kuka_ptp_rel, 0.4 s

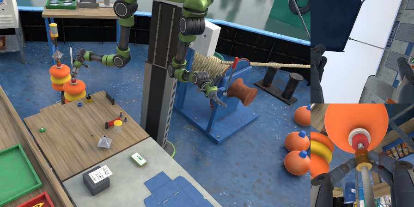R joints 88 -3 87 -25 -50 -103, 98 -682 924, 29 -29 -91, 82 57 8, 18, tips 0 -18 145, 12 18 146, -12 17 146. L joints 44 -20 141 1 -35 -1, 402 523 1431, 59 55 59, 43 40 -81, 126, tips 0 75 145, 12 -74 147, -12 -74 147. Torso joints 838. Base. Camera 1544 608 2178, -73 -28 -63, -42 90 10

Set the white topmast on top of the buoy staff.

R: PTP_REL {A1 -0.10, A2 0.48, A3 -2.20, A4 -0.65, A5 1.36, A6 1.00}
R: GRIP(3.3)
